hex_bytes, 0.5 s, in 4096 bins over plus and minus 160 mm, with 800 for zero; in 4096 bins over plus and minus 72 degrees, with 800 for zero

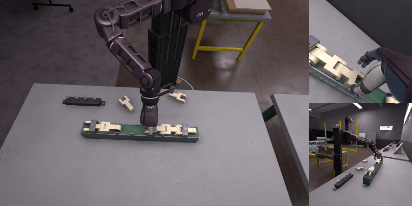R 15 626 272, 7 100 1, -8 2 -100, 52, tips 13 7 105, 20 72 105, 5 71 105, -8 34 56, -18 33 50. Base. Camera 739, 2 86 52, 100 -3 0

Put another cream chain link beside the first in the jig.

A5B67F72C96BA6ABFA4FC7FF7E8800800813800801813800800800800800800800800800800
